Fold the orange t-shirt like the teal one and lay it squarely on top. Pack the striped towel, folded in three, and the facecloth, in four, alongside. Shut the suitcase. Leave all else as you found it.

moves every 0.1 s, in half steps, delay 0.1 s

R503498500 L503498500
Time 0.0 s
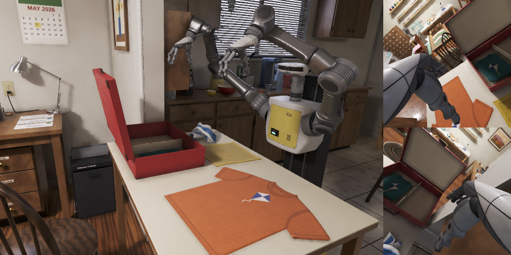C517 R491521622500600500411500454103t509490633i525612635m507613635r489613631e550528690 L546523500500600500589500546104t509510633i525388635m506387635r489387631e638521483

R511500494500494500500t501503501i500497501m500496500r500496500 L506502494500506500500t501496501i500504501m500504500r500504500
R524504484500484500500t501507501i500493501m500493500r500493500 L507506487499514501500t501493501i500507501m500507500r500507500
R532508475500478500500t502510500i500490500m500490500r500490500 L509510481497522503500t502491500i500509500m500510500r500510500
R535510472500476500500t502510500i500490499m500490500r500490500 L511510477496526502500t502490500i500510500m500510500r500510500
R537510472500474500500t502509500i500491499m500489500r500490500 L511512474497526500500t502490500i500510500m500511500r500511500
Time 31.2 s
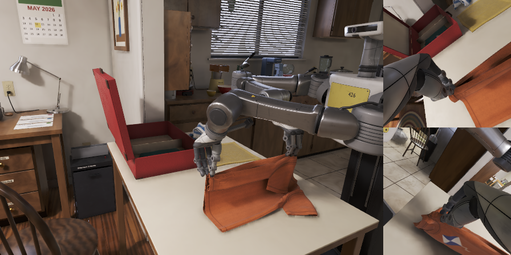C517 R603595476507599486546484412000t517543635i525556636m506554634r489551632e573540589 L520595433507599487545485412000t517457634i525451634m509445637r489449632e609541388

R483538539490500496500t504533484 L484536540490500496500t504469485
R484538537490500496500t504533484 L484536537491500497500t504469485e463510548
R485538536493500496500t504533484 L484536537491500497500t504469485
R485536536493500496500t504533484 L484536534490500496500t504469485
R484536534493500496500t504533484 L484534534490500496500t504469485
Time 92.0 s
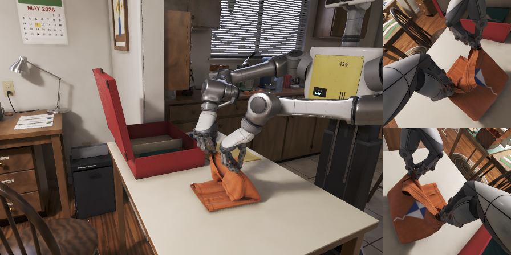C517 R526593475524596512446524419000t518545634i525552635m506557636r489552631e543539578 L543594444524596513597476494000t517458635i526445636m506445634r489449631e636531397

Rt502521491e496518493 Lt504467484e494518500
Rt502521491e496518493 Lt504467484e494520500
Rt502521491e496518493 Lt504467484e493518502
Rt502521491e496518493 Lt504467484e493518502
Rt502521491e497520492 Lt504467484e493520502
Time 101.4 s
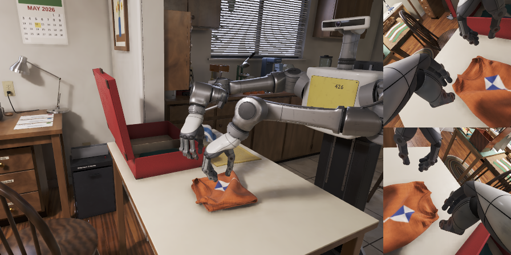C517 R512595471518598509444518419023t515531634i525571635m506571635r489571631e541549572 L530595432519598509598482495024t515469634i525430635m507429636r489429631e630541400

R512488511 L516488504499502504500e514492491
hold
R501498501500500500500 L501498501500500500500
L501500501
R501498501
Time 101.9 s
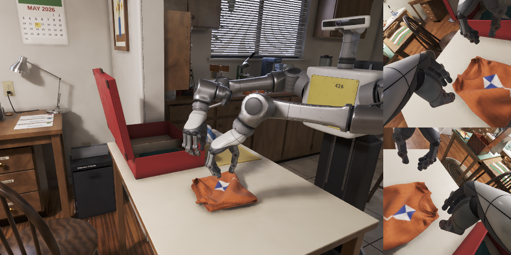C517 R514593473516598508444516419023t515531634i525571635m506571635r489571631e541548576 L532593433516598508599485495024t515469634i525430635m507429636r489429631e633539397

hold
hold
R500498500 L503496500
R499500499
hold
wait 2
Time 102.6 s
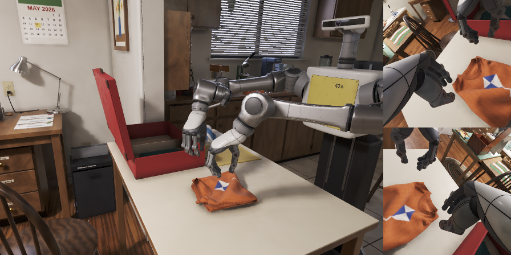C517 R513593473516598508444516419023t515531634i525571635m506571635r489571631e541548576 L532592433516598508599485495024t515469634i525430635m507429636r489429631e634539397

R501506496t499496500i500504500m500503500r500504500 L496506504499500501500t499504500i500496500m500497500r500496500
R500516489500500503500t499493500i500507500m500507500r500507500 L489516506t499507500i500493500m500493500r500493500
R498526484499500504500t498490500i500510500m500510500r500510500 L483526506497498503500t498510500i500490500m500490500r500490500
R498528482497500506500t498489500i500511500m500511500r500510500 L479530508497498506500t498511500i500489500m500489500r500489500
R497530480497500506500t498490500i500510500m500510500r500510500 L476532508497498506500t498511500i500489500m500489500r500489500
R498534479497500506500 L476534511496498504500t499509500i500491500m500492500r500491500
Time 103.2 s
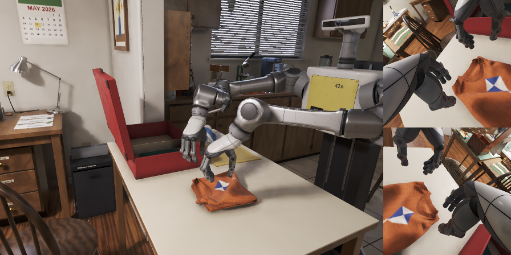C517 R512598469513599507444514419044t514521634i525581635m506581635r489582631e542551573 L528598434514599506599487496045t514479634i525419635m507419636r489418632e631542399

R498540479497500506500e505520477 L476538508494498506500i500495500r500495500
R498540479499500507500 L478540509496498507500
R498538479497498509500 L479540508496496507500
R500540483497500509500 L482538508496496507500
R501538487496500507500 L489538506493498507500
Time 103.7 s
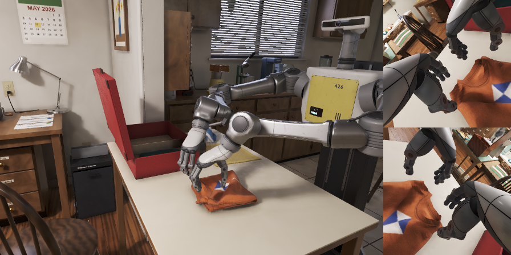C517 R511608463508600506443509418056t513515634i525587635m507588635r489588631e543557568 L521608436509600503600491499061t512488634i525411635m507411636r489410632e626549404

R501536493496500507500 L494538506494498506500
R501534499497500506500 L497534503496498504500
R503532500 L501532501e497520509
R501530501 L503530500e496514507
R501526501 L503526500
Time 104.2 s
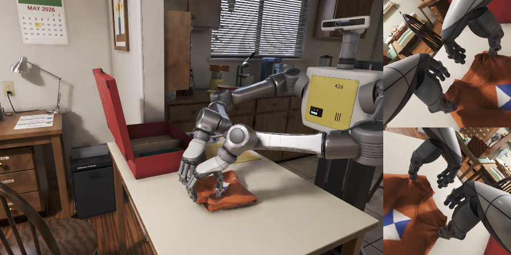C517 R510618461503600504443505418057t513514634i525587635m507588635r489588631e545564567 L519618436505600500600495501061t512488634i525410635m507411636r489410632e626556406

R501522501 L501522501
R503520503 L501518501
R503518503 L503516500
R503514500 L504514501
R503510500 L503512503
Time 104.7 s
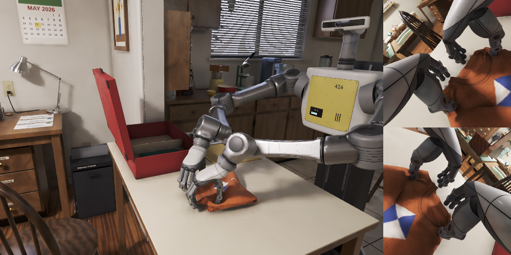C517 R510625461503600504443505418057t513514634i525587635m507588635r489588631e546568567 L519624436505600500600495501062t512488634i525410635m507411636r489410632e625559407

R503508500 L501510501t500499500
R501508501
hold
hold
R503506503t501503500i500498500m500498500r500498500 L504502501t500498500i500502500m500502500r500502500
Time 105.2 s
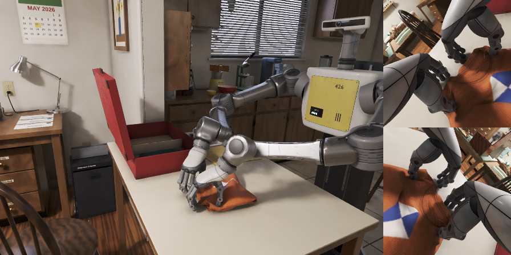C517 R510626461503600504443505418057t513514634i525587635m507588635r489588631e546568566 L519626436505600500600495501062t512489634i525410635m507411636r489410632e625560408

R503506506t501507500i500495500m500495500r500495500 L507502501t501495500i500505500m500505500r500505500
R504504507t501506500m500495500 L508504500i500505500m500505500
R506504508i500495500m500495500r500495500 L507502501t501495500i500505500m500505500r500505500
R506506506t501504500i500496500m500495500r500495500 L509502503501500501500t501496500i500505500m500506500r500505500
R506506506t501504500i500495500m500495500r500495500 L509504503t501496500i500505500m500505500r500505500
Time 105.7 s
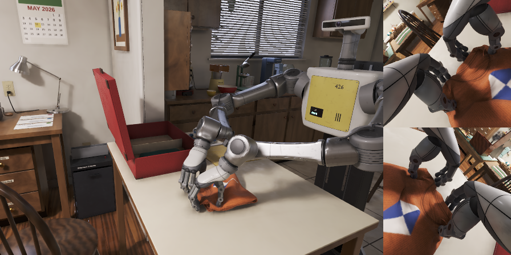C517 R511626462503600504443505418046t513519634i525581635m506581635r489582631e546568567 L520626436505600499600495501052t513485634i525416635m507417636r489416632e626560407

R506506506i500496500m500495500r500495500 L508504500t501496500i500505500m500506500r500506500
R506506506t501504500i500496500m500495500r500495500 L508504500t501496500i500505500m500506500r500506500
R504506507i500496500m500495500r500495500 L510504501t501496500i500505500m500506500r500506500
R506506508t500503500i500496500m500495500r500495500 L510504501t501496501i500505500m500506500r500506500
R507506507t500503501i500496501m500495500r500495500 L508504500t501496501i500505500m500506500r500506500
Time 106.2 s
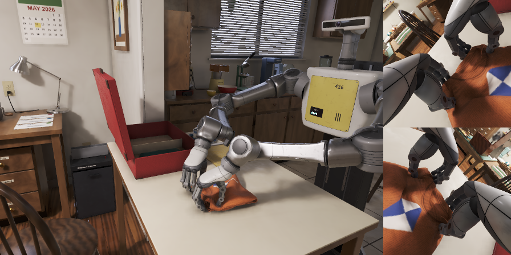C517 R512626464503600504443505418034t514523634i525575635m506573635r489574631e546569569 L522626437505600500600495501037t514479634i525424635m507427636r489425632e628561406

R507506507t500503501i500496500m500495500r500495500 L508504500t501496501i500505500m500506500r500506500
R507506507t500503501i500495500m500495500r500495500 L510504501t501495500i500505500m500506500r500506500
R506506506t501504501i500493500m500495500r500495500 L510506501t501494500i500506500m500506500r500506500
R506506506t501504500m500494500r500495500 L510506501t501494500i500506500m500506500r500506500
R507508507t501505500i499494500m500494500r500495500 L509504503t501495500i500506500m500506500r500506500
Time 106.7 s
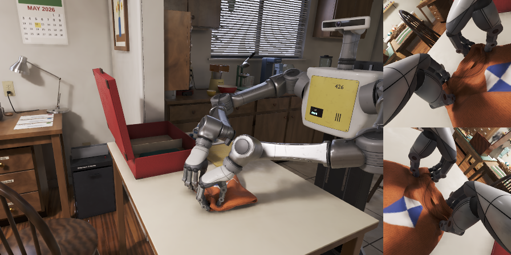C517 R513626465503600504443505418020t515530634i525568636m506566636r489566631e546569570 L524626436505600500600495501022t515472634i525432636m507436636r489435632e629561404

R507508507t501505500i499493500m500494500r500495500 L509506503t501495500i500507500m500506500r500506500
R507508507i500493499m500494499r500495500 L508506500t501494500i500507499m500507499r500506500
R506508506t501504500i500492499m500493499r500495500 L508506500t501494500i499508499m500507499r500506500
R506508506t501505500i500492499m500493499r500495500 L510506501t501493500i499508499m500507499r500506499
R506508508i499493499m500493499r500495500 L510506501t500498499i499508499m499507498r500506499
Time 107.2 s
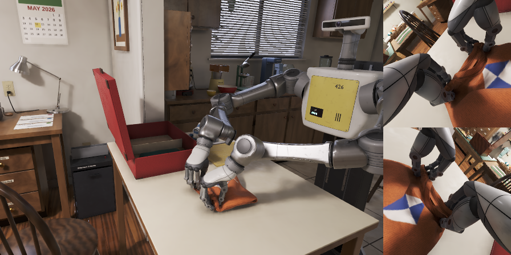C517 R514626466503600504443505418008t516535634i526560636m507559637r489558632e546569572 L525626437505600500600495501011t516467635i525439636m507442637r489444632e630561404

R506508508t500501500i499492498m500497498r500495500 L511506500i499508498m499502498
Rt501507498i498493498m499494497r500495500 Lt501490498m499505498
Rt502519494i497487495m499491496 Lt503477494i497511496m499507497
Rt503530488i495482492m499488494 Lt504468488i496516492m499511495
Rt504532486i495481491m499488494 Lt504466486i496519491m499512494
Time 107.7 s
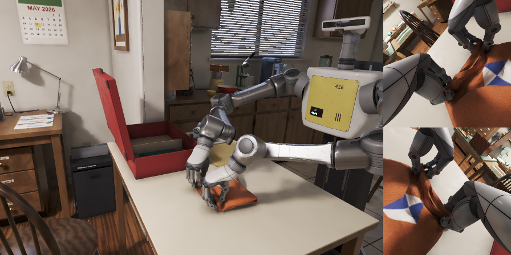C517 R514626467503600504443504418003t516537634i525556636m506557637r489551632e546569573 L527625437505600500600495501004t516464635i525443636m506444637r489449631e631561403

R502508504t504531487i498480491 Lt504467486
Rt504531487 Lt504468486
Rt504531487m500488494 Lt504468486
Rt504531487m500487494 Lt504468486
Rt504531487i498480491 Lt504468486
Rt504531486i498479491 Lt504468486
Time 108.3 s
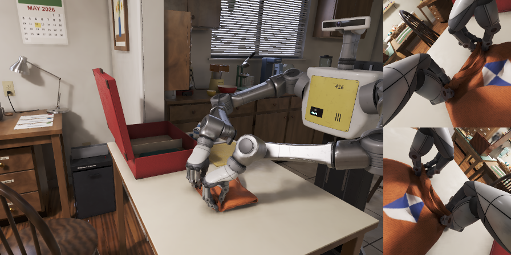C517 R514626467503600504443504418001t517539634i522556636m506557637r489551631e546569573 L527626437505600500600495501003t516463634i523443636m505445637r489449631e631561403

R503504503t504531486 L503502500t504468486
R504496504t504531486m500486493e499494501 L504494501t504468486
R506486506499500501500t504532486e497490506 L507484501500500503500t504468486
R506476506t504532486 L507474501t504468486
R509468505497500503500t504532486 L510468501499500504500t504468486
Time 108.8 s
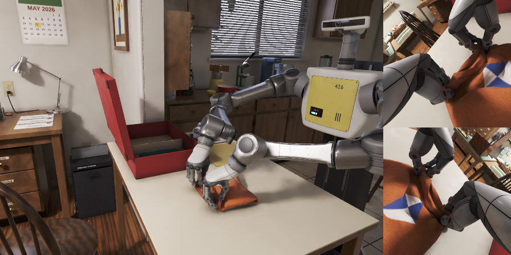C517 R515625467502600503443504418001t517539634i526555636m506557637r489551632e546568574 L527624437504600500600496500003t516462634i523443636m505445637r489449631e632560402

R509464505t504532486 L510464504t504468486
R507466507499500501500t504532486 L509466503500500503500t504468486m501513493
R506468506497500500500t504532486 L507468501t504468486
R507472504497500500500t504532486 L509472503500500503500t504468486
R507476504499500501500t504532486m500486493 L509476503t504467486i498519491
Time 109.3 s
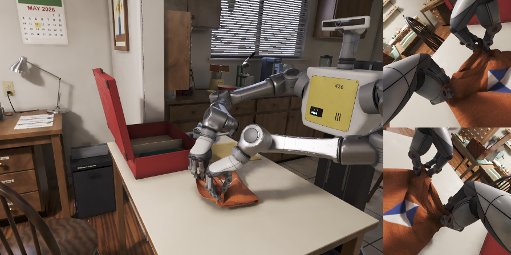C517 R516616468501600501443501418000t517539634i526555636m506557637r489551632e545565577 L529616437502600500600498501003t516463634i523443636m510444637r489449631e634557399

R504484504t504532486 L506484503t504467486
Rt504532486 L503492500t504467486m496514493
R501498501t504532486 Lt504467486i496519492
Rt504532486 Lt504467486
Rt504532486 Lt504467486
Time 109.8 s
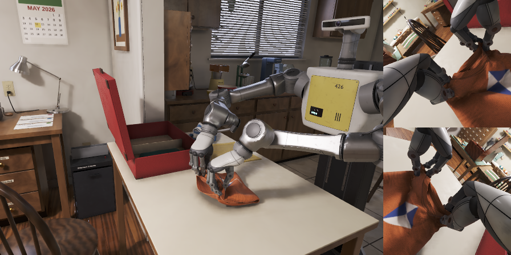C517 R517613468500600501443501418000t517539634i526555636m507557637r489551632e544564578 L529613438501600500600499501003t516463634i524444636m510444637r489449631e635556398

Rt504532486 Lt504466485i499520491
Rt504532486 Lt504466485
Rt504532486 Lt504465485
Rt504532486 Lt504465485
Rt504532486m498485493 Lt504465485
Rt504532486 Lt504465485
Rt504532486 Lt504465485
Rt504532486 Lt504465485
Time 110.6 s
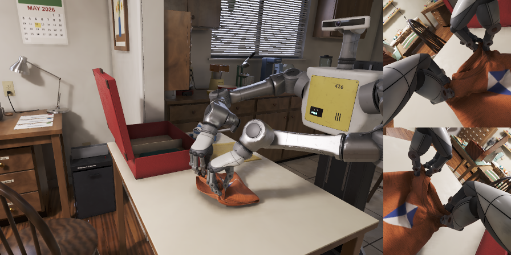C517 R517613468500600501443501418000t517540634i526555636m505555637r489551632e544564578 L529613438501600500600499501003t516463635i523444636m510444637r489449631e635556398

Rt504532486 Lt504465485
Rt504532486 Lt504465485
Rt504532486 Lt504465485
Rt504532486 Lt504465485
Rt504532486 Lt504465485
Rt504532485i493479490 Lt504465485
Rt504532485 Lt504465485
Rt504532486 Lt504465485
Rt504532486 Lt504465485i497520491
Rt504532486 Lt504465485
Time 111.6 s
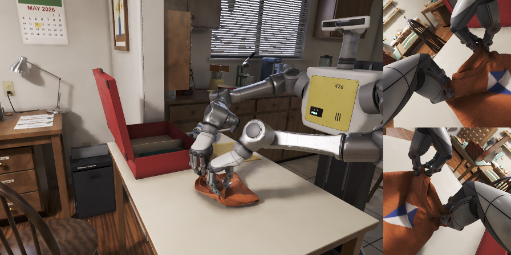C517 R517613468500600501443501418000t517540634i527555636m504555637r489551632e544564578 L529613438501600500600499501003t516463635i523444636m510444637r489449631e635556398

Rt504532485 Lt504465485
Rt504532485 Lt504465485
Rt504532485 Lt504465485
Rt504532485 Lt504465485i493518492
Rt504532485 Lt504465485
Rt504532485 Lt505464485
Rt504532485 Lt505464485
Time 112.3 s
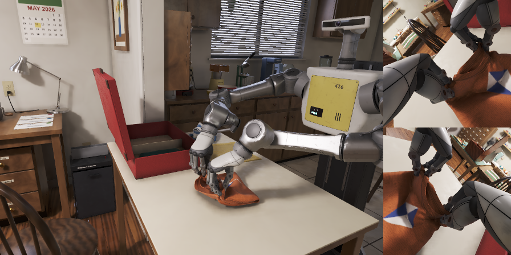C517 R517613468500600501443501418000t517540634i527555636m504554637r489551632e544564578 L529613438501600500600499501002t516463635i527446636m510444637r489449631e635556398

Rt504532485 Lt505463485
Rt504532485 Lt505463484
Rt504532485 Lt505463484
Rt504532485 Lt505463484i493518492
Rt504532485 Lt505463484
Rt504532485 Lt505463484
Rt504532485 Lt505463484
Rt504532485 Lt505463484i492517492
Rt504532485 Lt505463484
Rt504532485 Lt505463484
Rt504532485 Lt505463484
Rt504532485 Lt505463484
Rt504532485 Lt505463484
Rt504532485 Lt505463484
Rt504532485 Lt505463484
Rt504532485 Lt505463484
R507490504t504532485 L507490504t505463484e499492499
R513482507t504532485 L514480505t505463484e503486494
R519474509t504532485 L519472507t505463484e507488493
R520470508t504532485 L519468509t505463484e507486493
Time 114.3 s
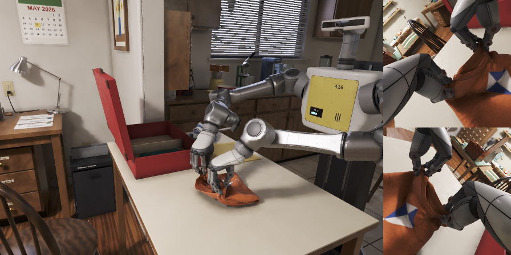C517 R518612469500600501443501418000t517540634i527555636m504554637r489551632e544563578 L531611438501600500600499501002t516463635i527446636m510444638r489449631e635554397

R521466509t504532485 L520468508t505463484e508482491
R520464511t504531486 L520466508500500500500t505463484
R520460511t504531486 L522462512t505463484
R521460509t504531486 L522460512t505463484
R520458511t504531486 L521456509t505463484
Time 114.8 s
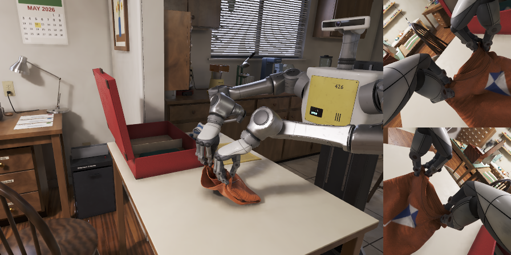C517 R523603471500600500443500418000t517541634i527555636m504553636r489551632e543559581 L535603440500600500600500501002t516463635i527446636m510444638r489449631e638550395

R517456511t504531486e494472506 L519454509t505463484
R516454509500498500500t504531486e494470506 L519454509t505463484
R516454509t504531486e494470503 L517456511500498500500t505463484
R513456510500498500500t504531486 L514456511t505463484
R513456510t504531486 L513456510501498499500t505463484
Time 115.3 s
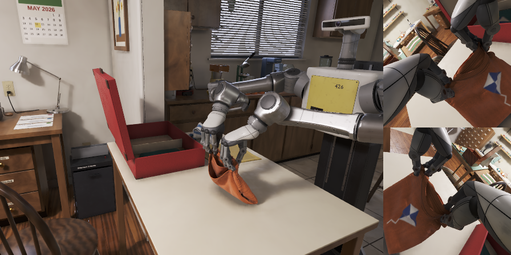C517 R527592473500600500443500418000t517542634i527556636m504553636r489551632e542552583 L540591443500600500600500502002t516463635i527446636m510444638r489449631e640543393

R510456512500498500500t504531486 L513454510t505463484
R509456511500496500500t504530485 L512458511500498500500t505463484
R507460510t504530486 L509460511t505463484
R506464508t504530486e499490499 L507462510500498500500t505463484e494474503
R503466508500498500500t504530486e499480501 L506466508t505463484
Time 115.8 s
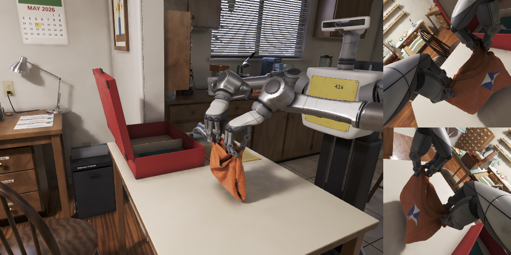C517 R530581476500600500445500416000t517542634i527556636m504553636r489551632e541546585 L543581445500600500600500503002t516463635i527446636m510444638r489449631e640537393

R503470508t504530486 L506470506t505463484
R503480506t504530486 L504480504t505463484
R503492503t504530486 Lt505463484
Rt504530486 Lt505463484
Rt504530486 L503498500t505463484
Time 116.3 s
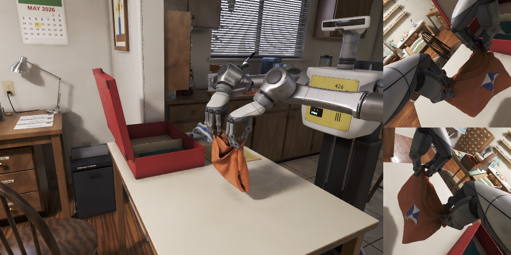C517 R530575477500600500446500416000t517542634i527556636m504553636r489551632e541542586 L543575447500600500600500504002t516463635i527446636m510444638r489449631e640533393

Rt504530486 Lt505463484
Rt504530486 Lt505463484
Rt504530486 Lt505463484
Rt504530486 Lt505463484
Rt504530486 Lt505463484
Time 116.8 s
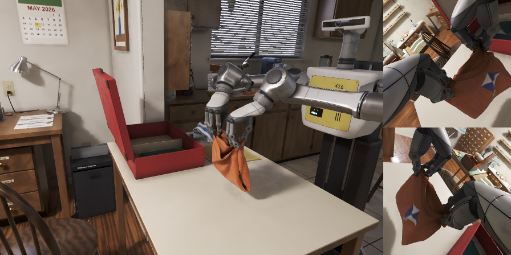C517 R530575477500600500446500416000t517542634i527556636m504553636r489551632e541542586 L544575447500600500600500504002t516463635i527446636m510444638r489449631e640533393

Rt504530486 Lt505463484
Rt504530486 Lt505463484
Rt504530486 Lt505463484
Rt504530486 Lt505463484
Rt504530486 Lt505463484
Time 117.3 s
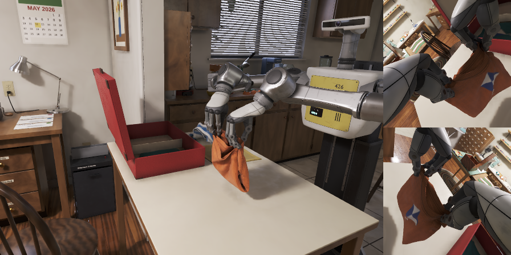C517 R530575477500600500446500416000t517542634i527556636m504553636r489551632e541542586 L544575447500600500600500504002t516463635i527446636m510444638r489449631e640533393

Rt504530486 Lt505463484
Rt504530486 Lt505463484
Rt504530486 Lt505463484
Rt504530486 Lt505463484
Rt504530486 Lt505463484
Rt504530486 Lt505463484
Rt504530486 Lt505463484
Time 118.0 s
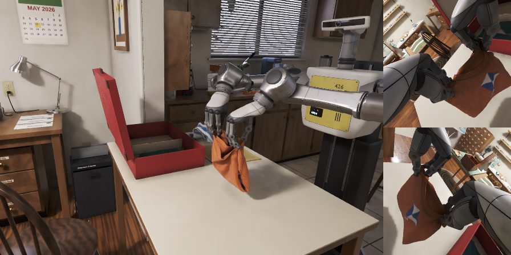C517 R530575477500600500446500416000t517542634i527556636m504553636r489551632e541542586 L544575447500600500600500504002t516463635i527446636m510444638r489449631e640533393

Rt504530486 Lt505463484
Rt504530486 Lt505463484
Rt504530486 Lt505463484
Rt504530486 Lt505463484
Rt504530486 Lt505463484
Rt504530486 Lt505463484
Rt504530486 Lt505463484
Rt504530486 Lt505463484
Rt504530486 Lt505463484
Rt504530486 Lt505463484
Rt504530486 Lt505463484
Rt504530486 Lt505463484
R503492503t504530486 L501492501t505463484
R502482507500498500500t504530486 L502480507500498500500t505463484
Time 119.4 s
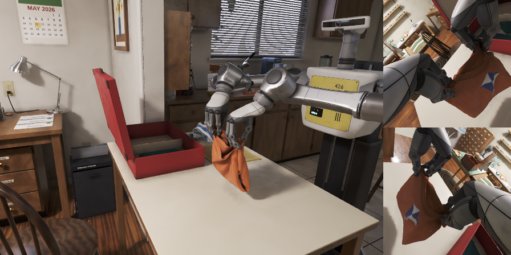C517 R530575477500600500446500416000t517542634i527556636m504553636r489551632e541542586 L544575447500600500600500504002t516463635i527446636m510444638r489449631e640533393

R500470511t504530486 L500468511t505463484
R499464516500496500500t504530486 L499462516500498500500t505463484
R499462516t504530486 L500462517500498500500t505463484
R498462517t504530486 L501460520500496500500t505463484
R498460520500496500500t504530486 L501460523t505464484
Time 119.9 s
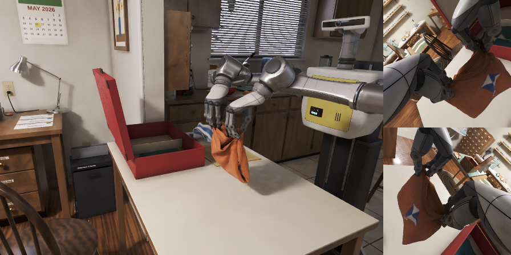C517 R530567480500600500447500415000t517542634i527556636m504553636r489551632e541538588 L543567450500600500600500506002t516463635i527446636m510444638r489449631e638529394

R496460524t504530486 L499460524500498500500t505463484
R496464527500496500500t504530486 L499464527500496500500t505463484
R495468528t504530486 L499470530500496500500t505463484
R495474528501496499500t504530486 L498474534500496500500t505464484
R495478531501494499500t504530486 L497476535500494500500t505464484
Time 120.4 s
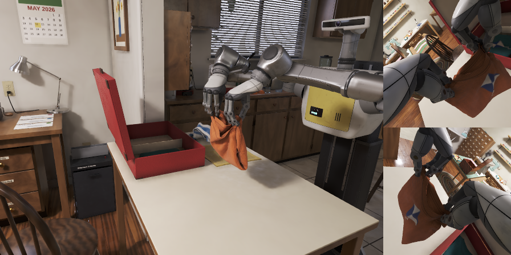C517 R528558487500600500450500414000t517542634i527556636m504553636r489551632e542533594 L542558457500600500600500510002t516463635i527446636m510444638r489449631e633523398

R492478534500492500500t504530486 L498478537500494500500t505463484
R492480537500492500500t504530486 L500482541499494501500t505463484
R493482540500492500500t504530486 L500482544499492501500t505463484
R491482541500492500500t504530486 L498484545500492500500t505463484
R490484543500492500500t504530486 L498484545500494500500t505464484e471480533
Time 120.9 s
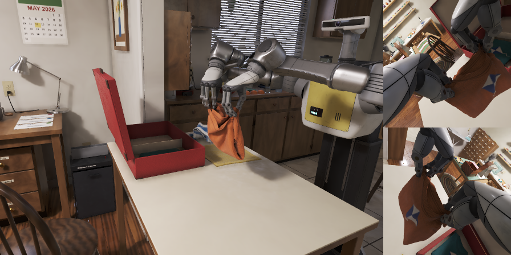C517 R525554496500600500456500410000t517542634i527556636m504553636r489551632e544530602 L541553468500600500599500516002t516463635i527446636m510443638r489449631e626519405

R490486543500492500500t504530486 L498486545500494500500t505464484
R493488543500494500500t504530486 L498488545500494500500t505463484
R493490543500494500500t504530486 L498492545500494500500t505463484
R491492541501494499500t504530486 L498492542500494500500t505464484
R491492538501494499500t504530486e512492528 L500494541500494500500t505464484
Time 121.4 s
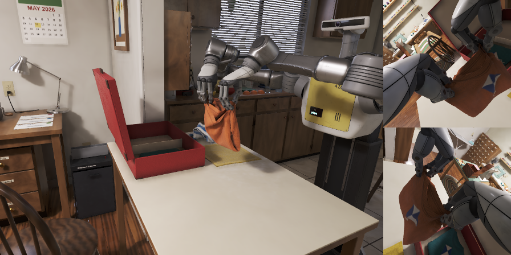C517 R522551508500600500462500408000t517542634i527556636m504553636r489551632e547528613 L540550480500600500598500522002t516463635i527446636m510443638r489449631e619515414

R491494536500496500500t504530486e512490525 L500496538t505464484
R494496533500496500500t504530486 L501496537501496501500t505463484
R498498526501496501500t504530486 L502498527t505463484
R499498513t504530486 L503498511500498500500t505464484
Rt504530486 Lt505464484
